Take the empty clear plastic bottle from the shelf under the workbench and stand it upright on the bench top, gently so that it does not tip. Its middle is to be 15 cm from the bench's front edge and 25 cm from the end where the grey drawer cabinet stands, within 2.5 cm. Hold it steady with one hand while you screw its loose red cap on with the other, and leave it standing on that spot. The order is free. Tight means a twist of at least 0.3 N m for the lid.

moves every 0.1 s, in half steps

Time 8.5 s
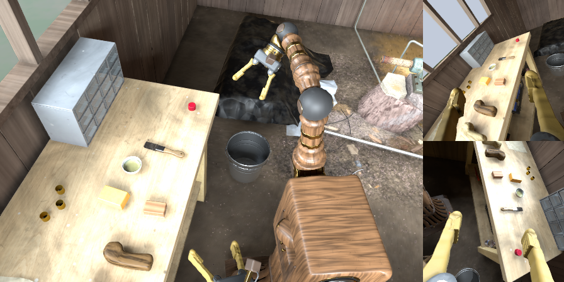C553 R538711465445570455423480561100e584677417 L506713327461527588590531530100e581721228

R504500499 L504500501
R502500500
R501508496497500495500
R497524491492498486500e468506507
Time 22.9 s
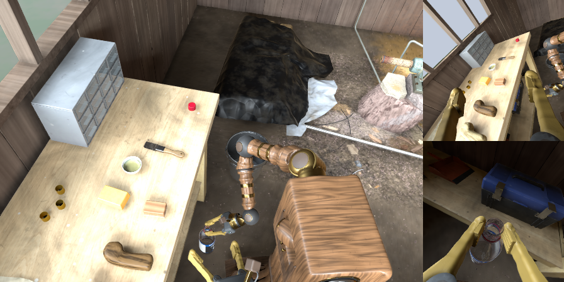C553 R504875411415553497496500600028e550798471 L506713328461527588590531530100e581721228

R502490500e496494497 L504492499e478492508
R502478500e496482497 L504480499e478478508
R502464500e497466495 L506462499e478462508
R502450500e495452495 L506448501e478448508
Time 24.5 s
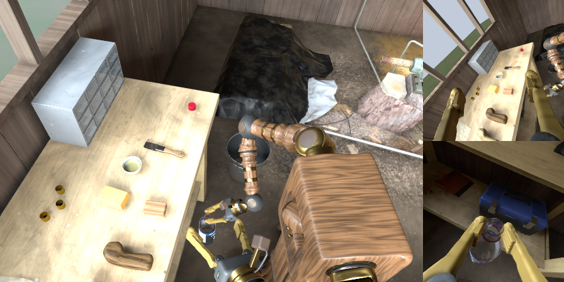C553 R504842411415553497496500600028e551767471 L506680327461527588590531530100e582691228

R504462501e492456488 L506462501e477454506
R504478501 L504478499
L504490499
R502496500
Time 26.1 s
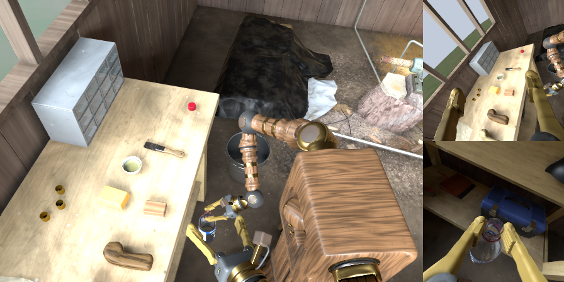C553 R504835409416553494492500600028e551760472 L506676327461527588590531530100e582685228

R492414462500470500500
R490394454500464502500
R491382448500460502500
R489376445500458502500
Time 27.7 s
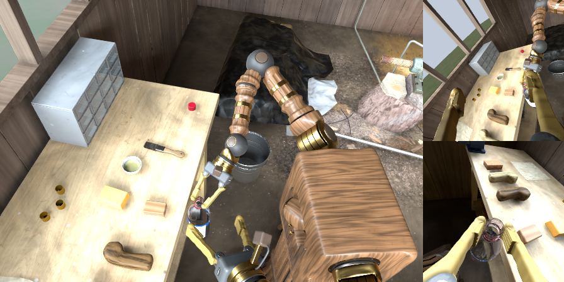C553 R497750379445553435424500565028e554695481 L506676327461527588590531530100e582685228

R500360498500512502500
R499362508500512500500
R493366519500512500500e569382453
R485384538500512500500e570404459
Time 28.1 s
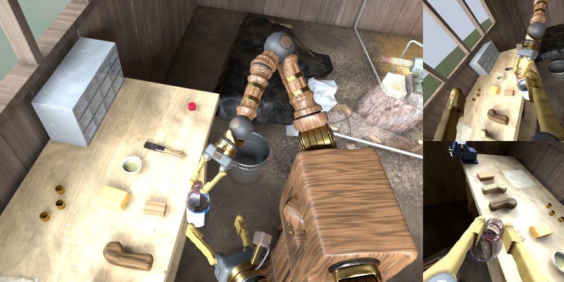C553 R496727381441553439428500570028e566675477 L506676327461527588590531530100e582685228

R476402557500510502500e556448481
R465428577498508502500e523516522
R455456598498506502500e490586559
R448484613500506500500e469628574
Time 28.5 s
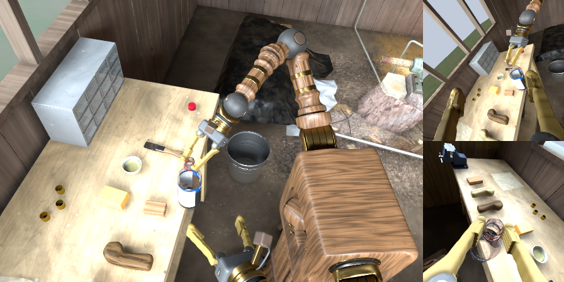C553 R488716394438552442432500573028e577675481 L506676327461527588590531530100e582685228

R447502623e471626562 L504498503
R446508625500506500500e479598539
R447510623
R447510619500506500500
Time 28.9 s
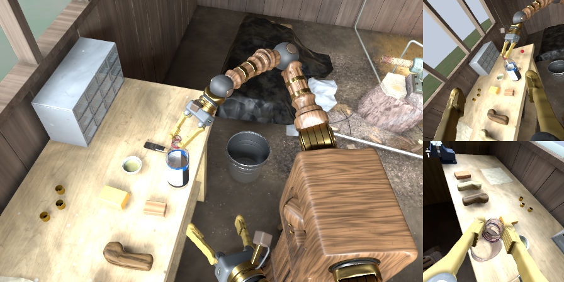C553 R478717415437553443434500575028e576696492 L506676327461527588590531530100e582685228

R450512615
R459520598500504500500
R471536576
R481544550
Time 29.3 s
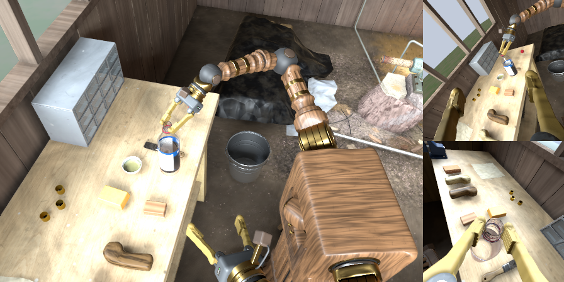C553 R470722431436553444435501576028e577703494 L506676327461527588590531530100e582685228

R493548527502502500500
R500540512
R506532503
R508522499
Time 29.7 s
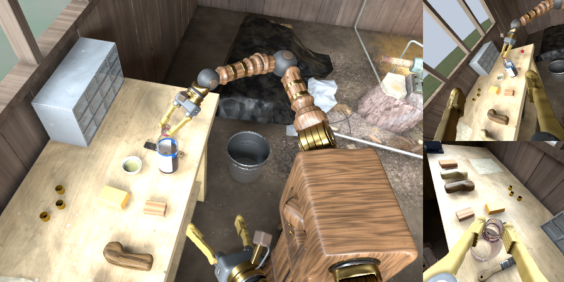C553 R469729434435553445435500576028e577706495 L506676327461527588590531530100e582685228

R508512499
hold
hold
hold
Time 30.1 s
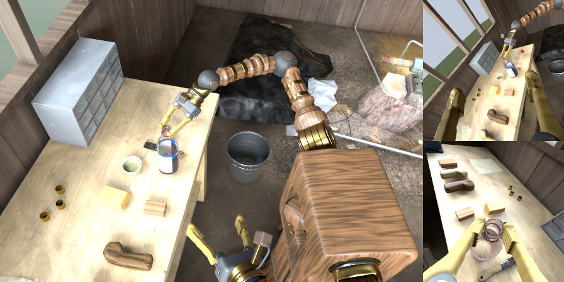C553 R469729434435552445435500576028e578707495 L506676327461527588590531530100e582685228

R506504499500500498514
hold
hold
hold
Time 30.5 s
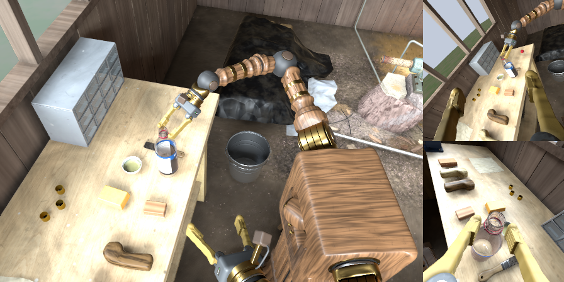C553 R469730434435553445435500576042e577707495 L506676327461527588590531530100e582685228

R510494502500500500516 L506500503
R517488507504496499500 L502510513
R526480517509490497500 L497526528500498498500
R535474532517484493500 L492548549501496496500
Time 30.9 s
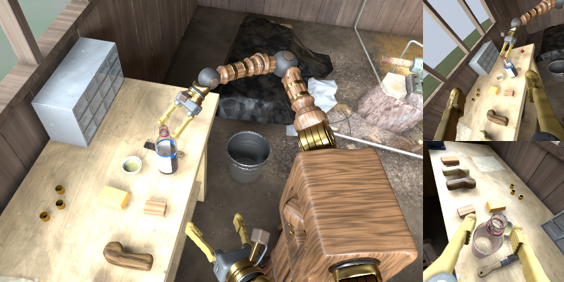C553 R471728435437555445433498574058e578707495 L505679330461527588590530531100e581684228

R541472548524478490500 L487568567503496492500
R536480565528474489500 L482580580503496492500
R530490576530470489500 L482588584503494492500
R522498583531468487500 L481590586501494492500
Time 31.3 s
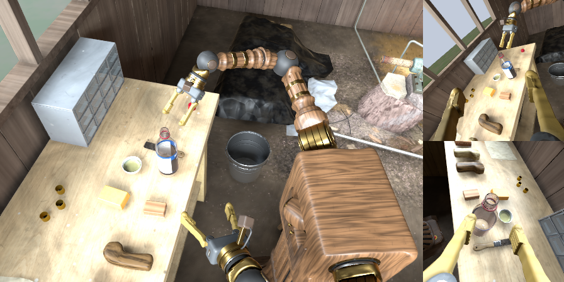C553 R475726446449568446422491562058e579706495 L501693344460527587591525534100e574679234

R520506585533468487500 L483590588501494492500
R518510584533468487500 L483590588503494492500
R518516584533470487500 L483590588503494492500
R520524587533470487500 L483590588504494490500
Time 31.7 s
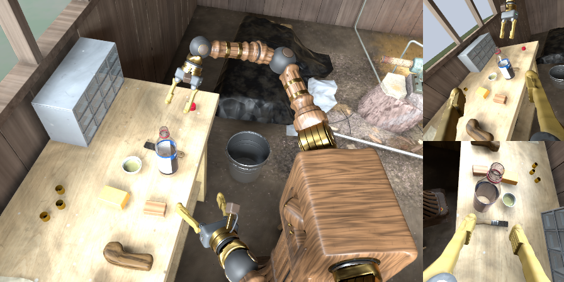C553 R477728461464580452411487544058e575702493 L497709358458528586590520537100e562671246

R521532589533470487500 L483588590504496490500e390512597
R522546597533470487500 L481588590503496492500e391524601
R523560601533470487500 L483588590503496492500e393536603
R527574602533472487500 L483588590503494492500
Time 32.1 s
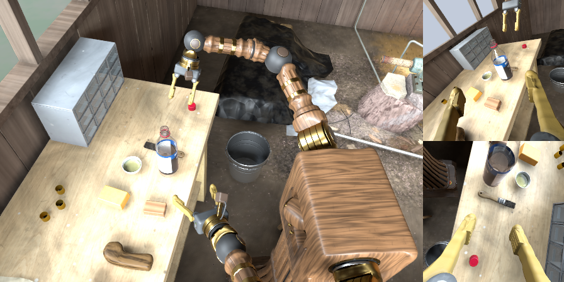C553 R480737478478590463404487525058e571699491 L493724373457529586590515540100e547670263

R530582598530472489500 L483588590503494492500
R531588594530472489500 L483590590503494492500
R531592593530472489500 L482588592503496492500
R530592588533472487500 L480588592504496490500
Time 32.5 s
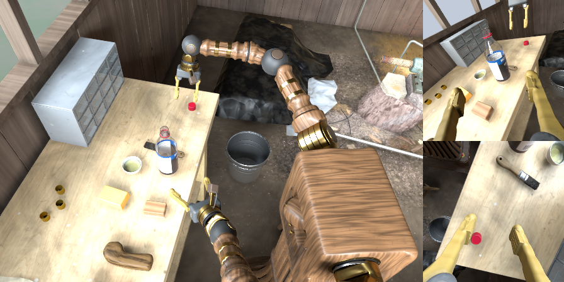C553 R483752494489597477401490506058e568701491 L489740389456530585590510543100e534677281

R530592588533472487500 L480586592504494490500e437592595
R530588586530472489500 L476582593504494490500e447594596
R529584582528474489500 L473576597503494492500
R525568569524478492500 L467566600503494492500
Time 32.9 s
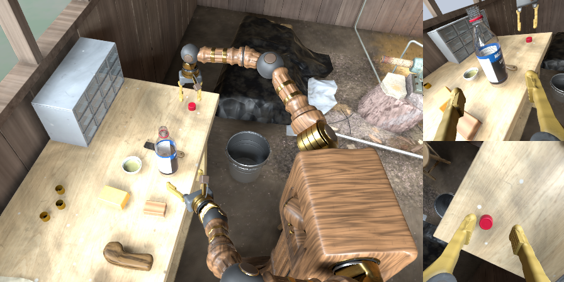C553 R487768509498600493401497488058e564704490 L483755405455531584589505546100e526689298

R522550550519484493500 L465554598503494492500
R517528529 L468538582503496492500
R514510513506496499500 L475524563
L486510536502498498500
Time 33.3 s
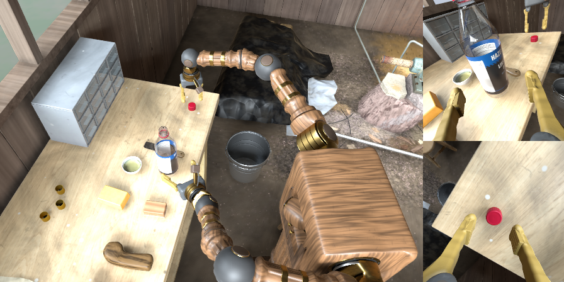C553 R488774514500600499402500483058e563706490 L477762418454531583588501548100e523700312

L495502517
hold
hold
hold
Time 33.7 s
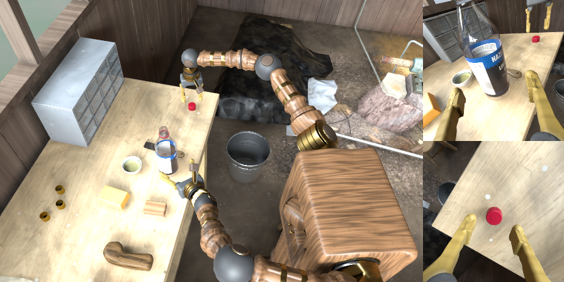C553 R488773514500600500402500482058e563706490 L477763419454531583587501548100e523701314

hold
hold
L506494503
L508492503
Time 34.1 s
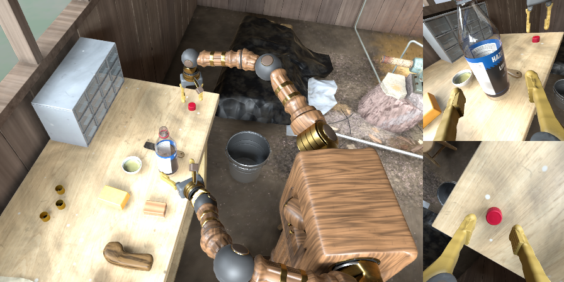C553 R488773514500600499402500482058e563706490 L477762419454531583587501549100e523701314

hold
L508494501
hold
hold
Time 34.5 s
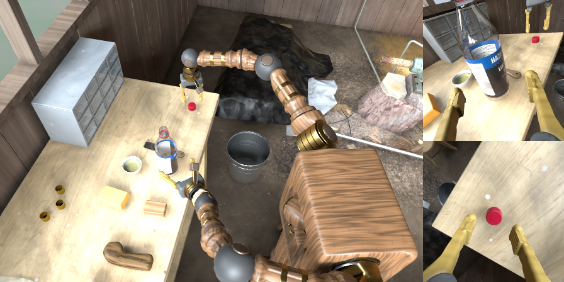C553 R488773514500600499402500482058e563706490 L477762419454531583587501548100e523701314

R508498499 L504496503
R508506499 L494500509
R509516497 L484506522
R509530497 L471508542
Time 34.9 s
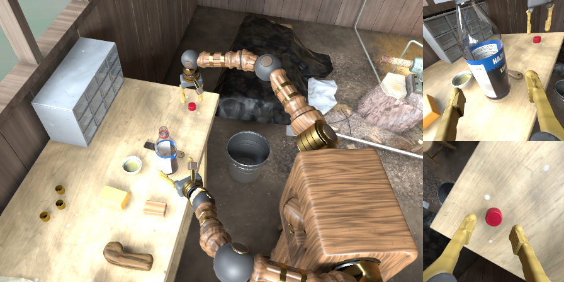C553 R488775514500600499402500482058e563707490 L475763421454531583587500548100e523703315

R509540497 L464506559
R508540499 L466500567502502498500
R509534497 L473496562
R509518497 L485494540e503574533
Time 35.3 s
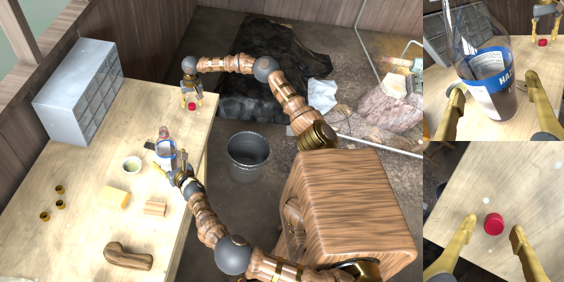C553 R488783514500600499402500483058e562709490 L468764432455531584588499548100e524711323

R509506497 L495496519e501564508
L501496504500498502500e495560495
Le493554491
Re465506482 Le497552493
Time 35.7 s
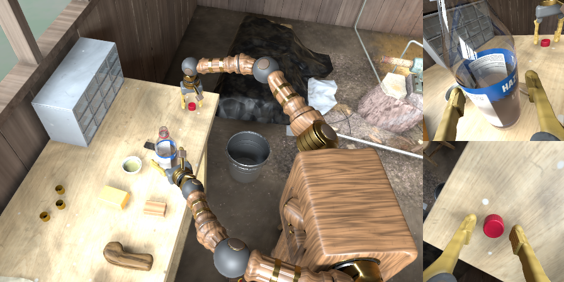C553 R488783514500600499402500483058e561709490 L467764433454531583587500549100e524717324

Le499548496
R508496499500500498488 L504496501500500500484
R509504497 L499498508e505542517
R509510497e457506478 L495498517e511532532
